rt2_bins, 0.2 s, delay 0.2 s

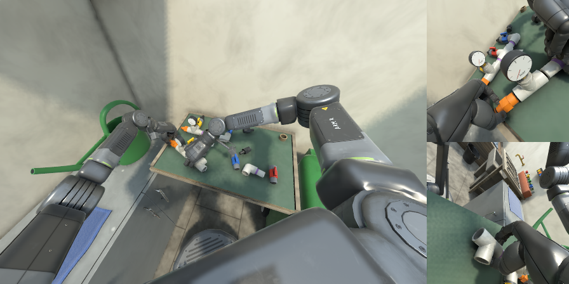R 433 -73 39, 31 14 -94, -42 91 0, 28, tips 15 25 124, 23 67 126, 6 68 125, -10 43 56, -22 42 51. L 592 5 40, 0 0 -100, -38 92 0, 6, tips 17 -31 124, 16 -59 126, 6 -45 62, -10 -43 56, -22 -41 51. Base. Head -20 49. Camera 67 -28 600, 60 -23 -76, -35 -94 0

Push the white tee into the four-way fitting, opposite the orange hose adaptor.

0 128 128 128 128 128 128 221 128 128 128 128 128 128 128 128 128 128 128 128 128 128 128 128 128 128 128 128 128 255 128 128 128 128 129 128 128 128 128 128 128 128 128 128 128 128 128 128 128 128
